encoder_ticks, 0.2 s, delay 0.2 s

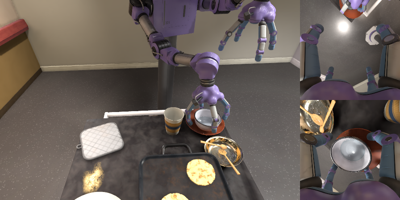R joints 56 -5 49 36 -112 -122, 820 -183 52, 23 5 -97, -93 30 -20, 142, tips 0 -81 179, 80 0 179, 0 81 179, -80 0 179. L joints 91 -19 27 106 164 -166, 738 16 348, 0 0 -100, -37 -93 0, 195, tips 0 110 179, 110 0 179, 0 -110 179, -110 0 179. Camera 1292 -652 644, -74 28 -61, 36 93 -2
2689,1986,2603,2453,770,658,142,0,-81,179,80,0,179,0,81,179,-80,0,179,3086,1831,2353,3257,3913,155,195,0,110,179,110,0,179,0,-110,179,-110,0,179

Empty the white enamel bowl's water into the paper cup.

2688,1986,2606,2452,771,658,132,0,-72,179,73,0,179,0,73,179,-73,0,179,3086,1831,2353,3257,3913,155,195,0,110,179,110,0,179,0,-110,179,-110,0,179
